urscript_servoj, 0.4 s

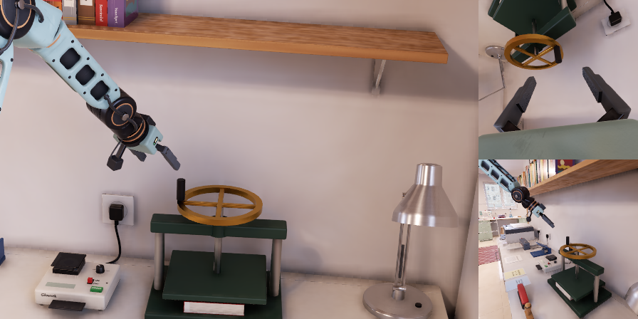R joints 2 27 -17 108 32 2 -23, 687 -205 1130, 64 -28 -72, 41 91 0, 80. Torso joints 222. Camera -916 -516 1767, 93 8 -36, 10 -99 5
servoj([0.0435, 0.4671, -0.2929, 1.8866, 0.5672, 0.0321, -0.3944])
rq_move(1)
set_torso([0.222])

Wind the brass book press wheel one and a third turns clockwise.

servoj([0.0397, 0.4697, -0.2973, 1.8841, 0.5683, 0.0329, -0.3920])
